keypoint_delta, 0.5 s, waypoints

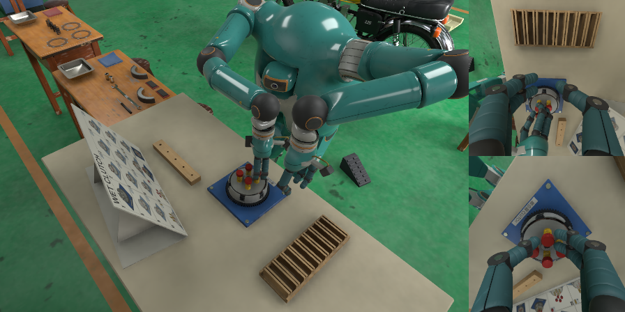R 83 733 642, -1 100 -1, 0 -1 -100, 22, tips 0 -20 146, 12 19 147, -12 19 146. L 160 643 511, 1 100 0, -76 1 -65, 27, tips 0 23 145, 12 -22 146, -12 -22 146. Base. Camera 848, 1 72 69, 100 -1 0

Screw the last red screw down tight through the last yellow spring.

R498499498457500478543501528t500500500i500499499m500500500 L500500500497500497504500503t500501500i500499500m500500500 B500500500
